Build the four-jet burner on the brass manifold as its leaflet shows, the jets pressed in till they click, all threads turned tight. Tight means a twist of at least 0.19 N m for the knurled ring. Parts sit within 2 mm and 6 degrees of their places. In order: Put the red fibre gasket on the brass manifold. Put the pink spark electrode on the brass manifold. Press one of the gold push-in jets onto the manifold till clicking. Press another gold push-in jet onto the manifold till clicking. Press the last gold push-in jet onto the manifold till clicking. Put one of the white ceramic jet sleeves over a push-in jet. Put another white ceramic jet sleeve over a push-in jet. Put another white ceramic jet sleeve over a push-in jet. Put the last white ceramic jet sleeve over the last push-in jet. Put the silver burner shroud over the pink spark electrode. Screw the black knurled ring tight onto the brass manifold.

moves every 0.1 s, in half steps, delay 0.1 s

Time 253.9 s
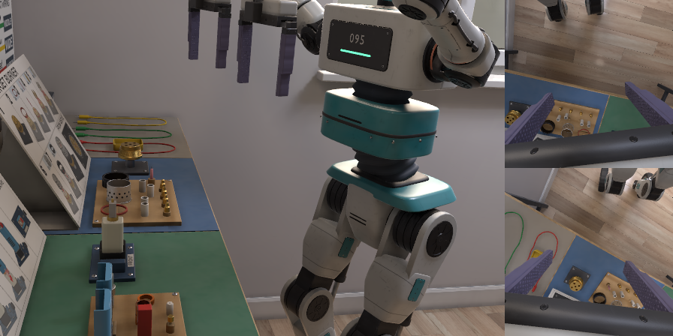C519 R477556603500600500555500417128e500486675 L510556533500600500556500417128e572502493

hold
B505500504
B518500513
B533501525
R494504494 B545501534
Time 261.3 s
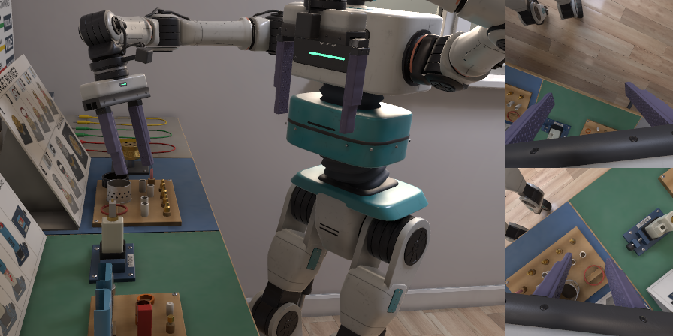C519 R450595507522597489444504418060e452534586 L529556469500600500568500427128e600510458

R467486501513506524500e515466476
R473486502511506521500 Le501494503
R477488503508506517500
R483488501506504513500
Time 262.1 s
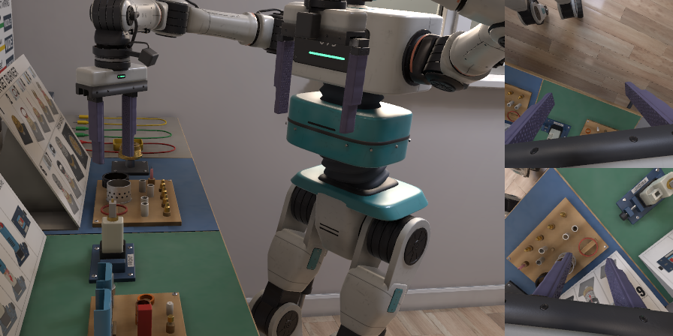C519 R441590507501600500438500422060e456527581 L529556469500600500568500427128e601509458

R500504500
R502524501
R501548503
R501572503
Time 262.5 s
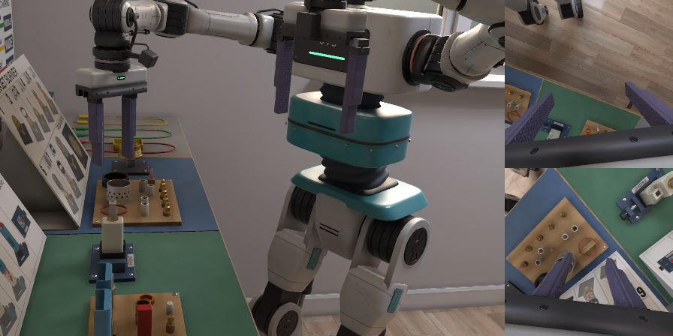C519 R441594507500600500438500422060e455530581 L529556469500600500568500427128e601509458

R502588501
R500584500
R500568500
R500548500499500502500
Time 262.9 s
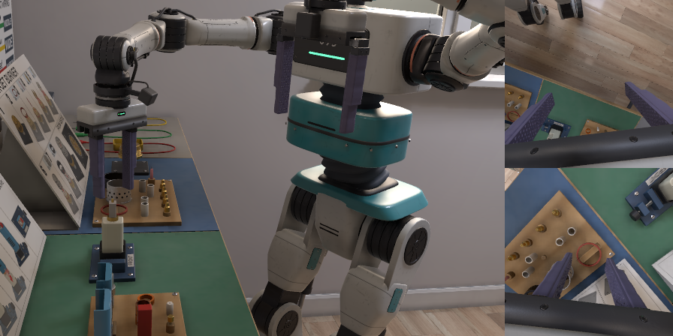C519 R441612508501600500438501422060e455538581 L529556469500600500568500427128e601509458

R500532500
R500516500
hold
hold
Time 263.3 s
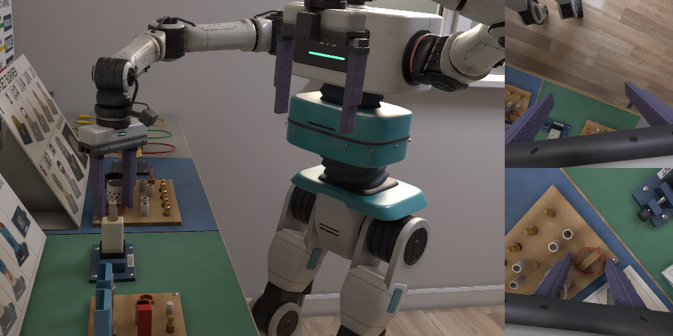C519 R441618508500600500438500422060e455541581 L529556469500600500568500427128e601509458

R502500501500500500460
R500500500500500500460
R500500500500500500460
hold
R500500500500500500460
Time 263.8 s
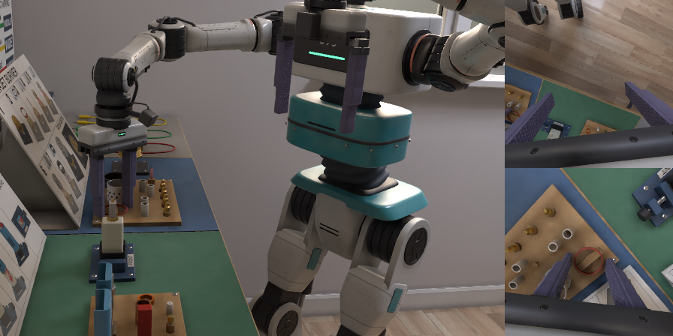C519 R441618508500600500438500422052e455541581 L529556469500600500568500427128e601509458

R500500500500500500490
R500496500500500500490
R500478500500500500490
R499458502
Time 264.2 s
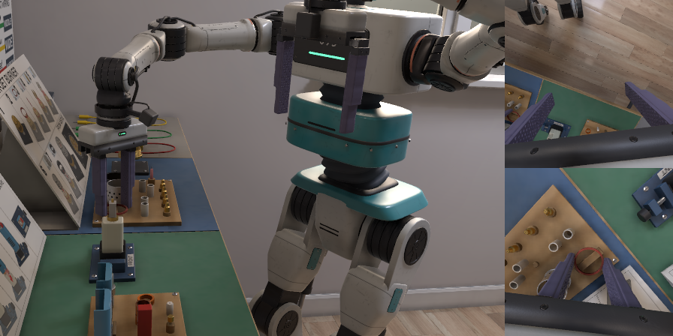C519 R441616508500600500438500421051e455540581 L529556469500600500568500427128e601509458

R499448509
R498450522
R494458552
R492470582
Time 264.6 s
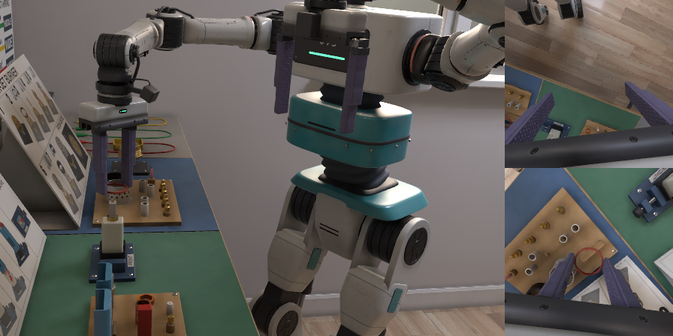C519 R440605514499600499438499422051e451534588 L529556469500600500568500427128e601509458

R490478597e468480598
R492484601
R492490601504500498500
R491494602505500496500
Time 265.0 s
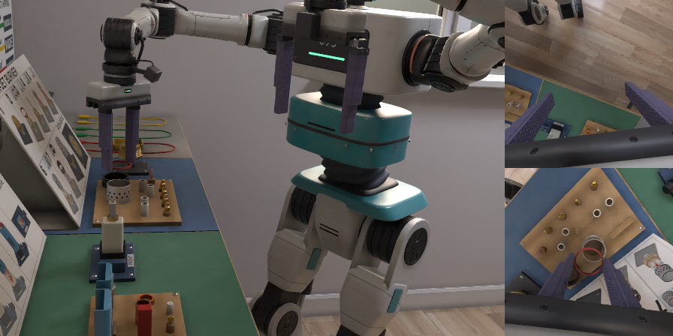C519 R438601535499600499438499422051e445531611 L529556469500600500568500427128e601509458

R490496604505500496500
R490496604505500496500
R491500602505500496500
R491502602505500496500
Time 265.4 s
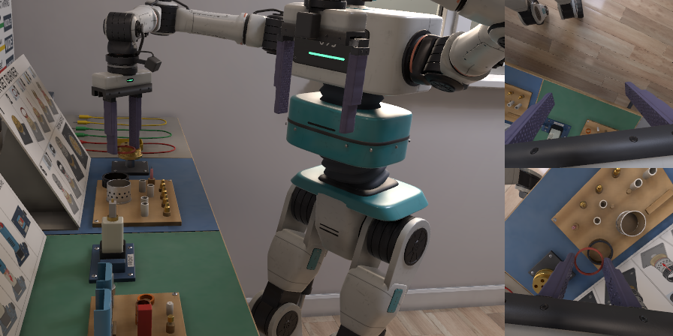C519 R436600558502600502438502422051e446532631 L529556469500600500568500427128e601509458

R491506602507500497500
R490510597507500497500
R493516577
R497518555
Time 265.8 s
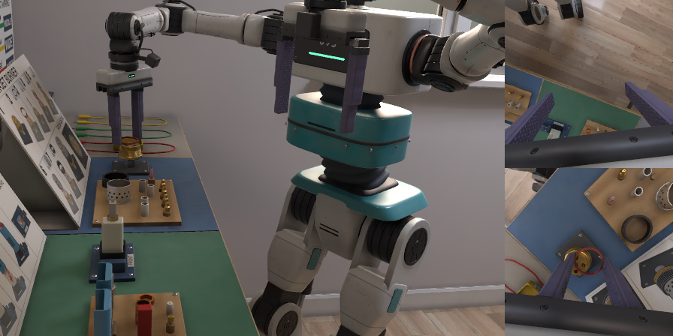C519 R434603579504600505438506422051e450534648 L529556469500600500568500427128e601509458

R498512529
R499504509501500498500
hold
hold
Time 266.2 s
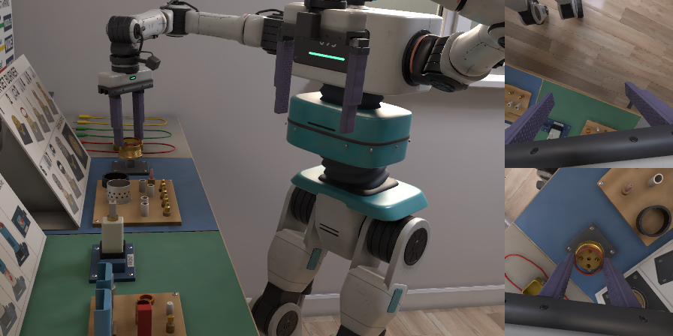C519 R434604583505600505438507422051e451534651 L529556469500600500568500427128e601509458

R501506498
R502510497
R504508498
R503504502
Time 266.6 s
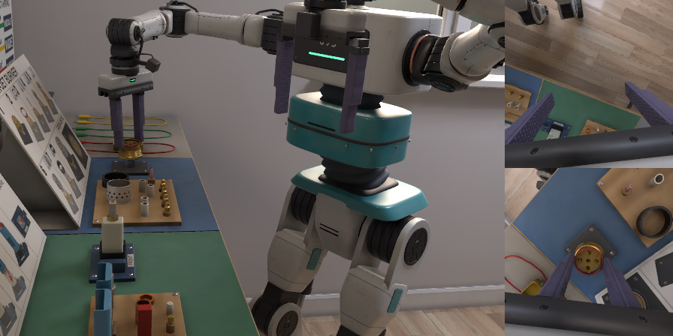C519 R434606582505600506438507422051e451535651 L529556469500600500568500427128e601509458

R502504504499500502500
R502504501496500502500
R500504500495500504500
R498502499495500504500
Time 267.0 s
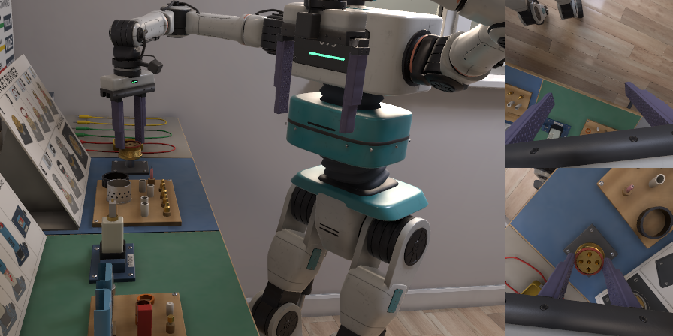C519 R434607582502600503438504422051e452535653 L529556469500600500568500427128e601509458

hold
hold
R500504500499500502500
R500508500
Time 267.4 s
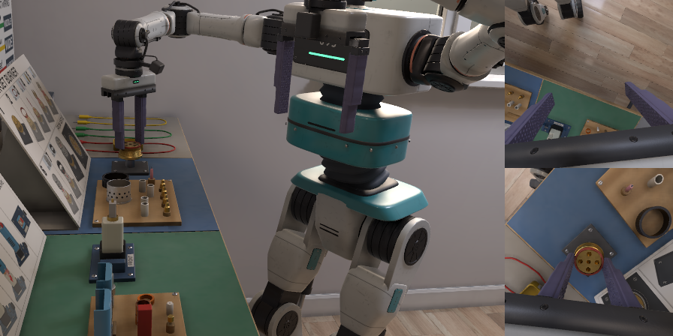C519 R434607582501600501438502422051e453535654 L529556469500600500568500427128e601509458

R500508500497500501500
R500506500497500501500
hold
R500502500
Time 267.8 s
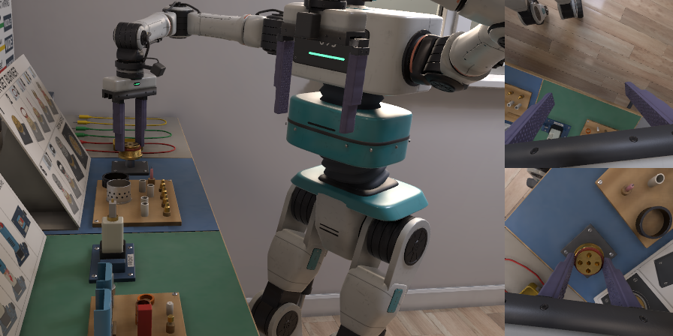C519 R434608582500600500438500421051e453535655 L529556469500600500568500427128e601509458

hold
hold
R500502500500500500510
R500502500500500500506
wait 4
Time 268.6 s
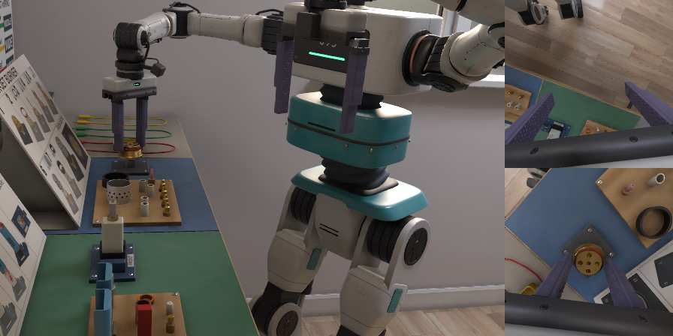C519 R434608582500600500438500421057e453536655 L529556469500600500568500427128e601509458

R500490500e502490501
R501476498
R510468483
R526470457
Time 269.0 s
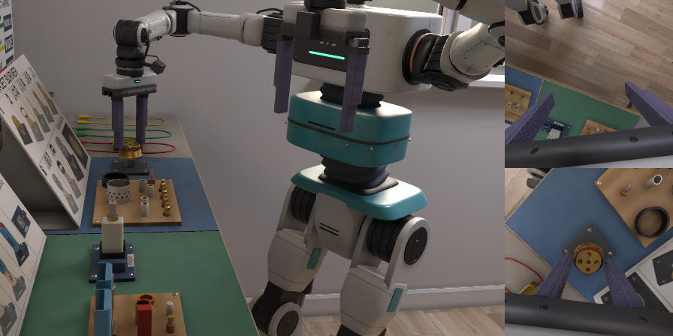C519 R435605582500600500438500422057e452534654 L529556469500600500568500427128e601509458

R538478434
R546490420
R549502415
R549510415e479494419
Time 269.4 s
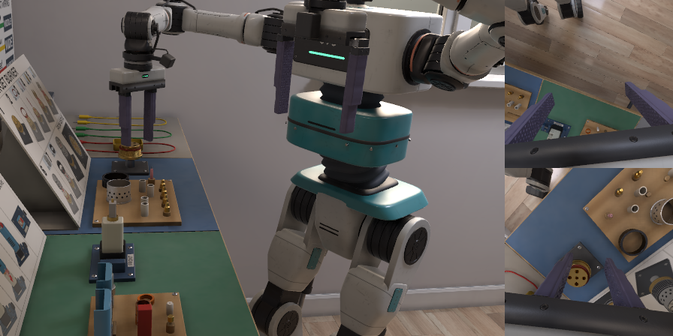C519 R444601567500600501438501421057e447532639 L529556469500600500568500427128e601509458

R542518427e485494428
R530526448
R518526471
hold
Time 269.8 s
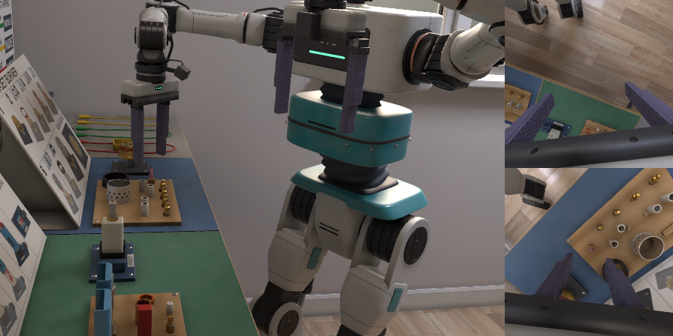C519 R452606553500600501438501422057e445533627 L529556469500600500568500427128e601509458

R501502498
hold
hold
R500500500500500500460
R500500500500500500460
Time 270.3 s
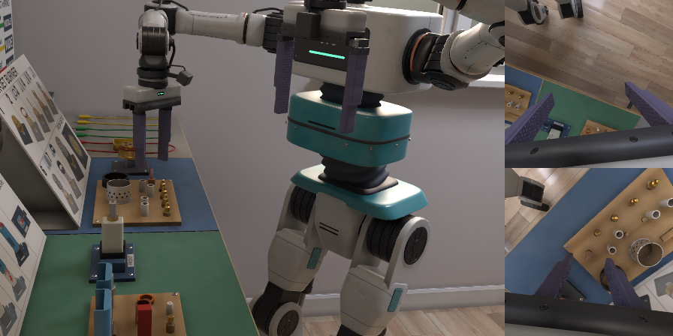C519 R453606552500600500438500422057e445533626 L529556469500600500568500427128e601509458

R500500500500500500460
hold
R499500502500500500477
hold
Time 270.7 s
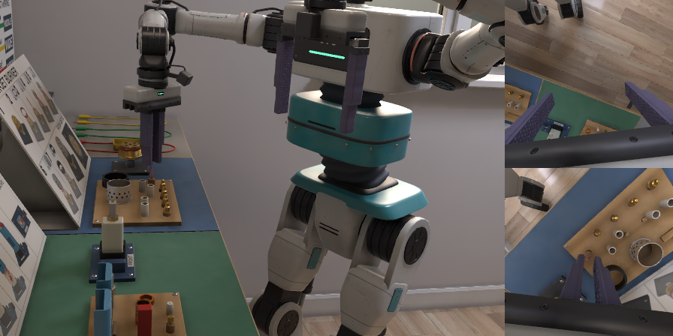C519 R452606552500600500438500422017e445533627 L529556469500600500568500427128e601509458

R500510500
R500530500
R502538501
R502534501
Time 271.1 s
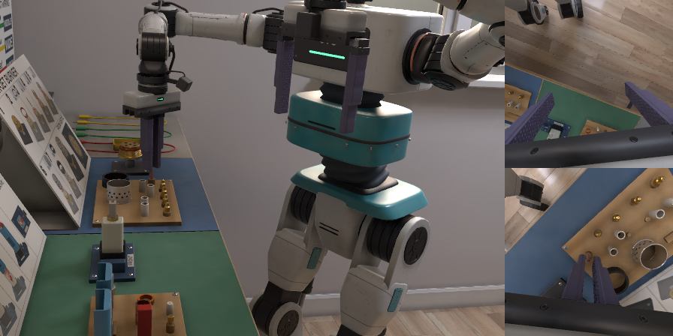C519 R453612552500600501438501422014e445535626 L529556469500600500568500427128e601509458

R500522500
R500510500
R500502500
hold
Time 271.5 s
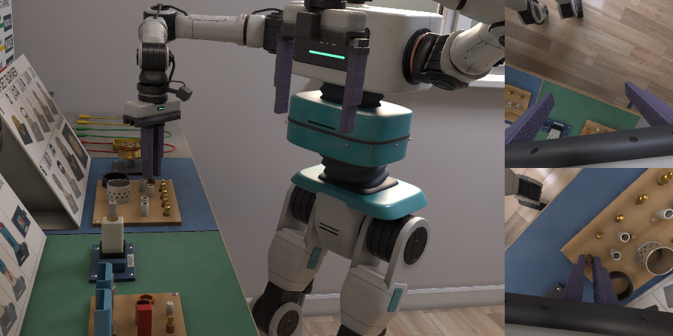C519 R453615552500600500438500421014e445536626 L529556469500600500568500427128e601509458

hold
R500500500499500502486
hold
hold
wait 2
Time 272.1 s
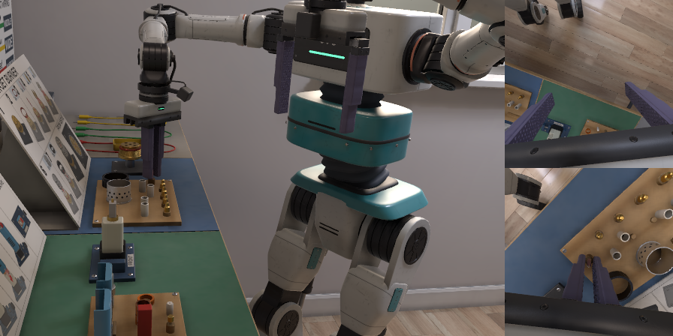C519 R453615552500600500438500421006e445536626 L529556469500600500568500427128e601509458

hold
R500486500
R500464500
R493446512
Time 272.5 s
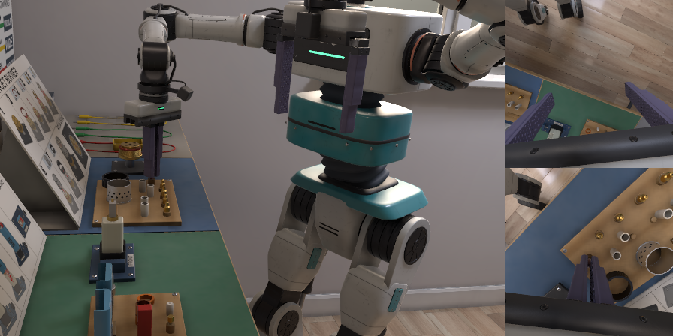C519 R453612552500600500438500421006e445535627 L529556469500600500568500427128e601509458

R480436532
R467440555
R455454573501500498500
R450472586
